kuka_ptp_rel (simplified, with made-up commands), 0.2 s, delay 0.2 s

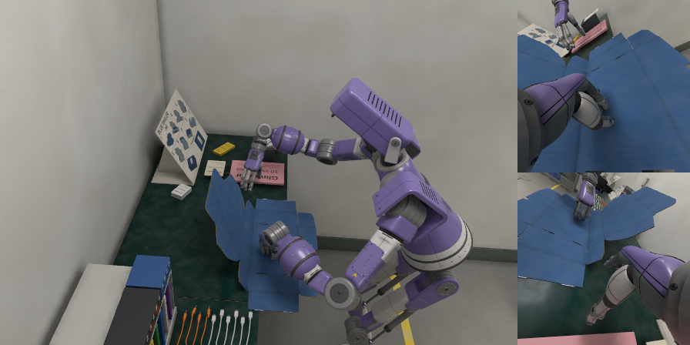R joints 68 40 -12 68 81 -91 -70, 556 -308 854, 4 10 -99, 33 94 10, 96, tips 15 -12 123, 21 103 125, 4 106 125, -13 106 122. L joints 64 34 -47 104 66 -69 -27, 463 49 798, -1 0 -100, -28 96 0, 16, tips 19 -29 125, 21 -59 125, 4 -59 125, -12 -60 121. Torso joints 394. Base. Camera 479 1323 2065, 3 -82 -58, -100 -6 4

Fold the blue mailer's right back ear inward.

R: PTP_REL {A1 0.36, A2 -0.26, A3 -0.20, A4 -0.70, A5 -0.18, A6 0.11, A7 -0.35}
L: PTP_REL {A1 0.02, A2 -0.04, A3 -0.01, A4 -0.05, A5 -0.02, A6 -0.02, A7 0.00}
L: GRIP(21.6)
L: SET_thumb({thumb_x -1.3, thumb_y -5.0, thumb_z -0.6})
